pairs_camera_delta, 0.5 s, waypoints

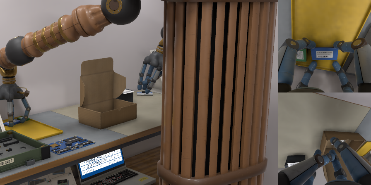R 43 -28 2089, -35 91 20, -91 -29 -30, 0, tips 0 27 160, 32 6 190, -1 36 190, -32 3 190. L -601 131 2004, -1 97 23, 26 22 -94, 77, tips 0 48 179, 48 0 179, 0 -48 179, -49 1 179. Base. Camera 1412, 1 -97 -23

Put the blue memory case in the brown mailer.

R: position x=+1 y=+0 z=+0 thumb thumb_x=+0 thumb_y=+1 thumb_z=-1 index index_x=+0 index_y=+0 index_z=+0 middle middle_x=+0 middle_y=-2 middle_z=-1 ring ring_x=+0 ring_y=+0 ring_z=+0 | L: position x=+0 y=+6 z=+0 rotation rx=+0.1 ry=-0.1 rz=+0.2 grip=-22 thumb thumb_x=+0 thumb_y=-13 thumb_z=+0 index index_x=-11 index_y=+0 index_z=+0 middle middle_x=+0 middle_y=+12 middle_z=+0 ring ring_x=+12 ring_y=+0 ring_z=+0 | base forward=+0 left=+0 turn_left=+0.0
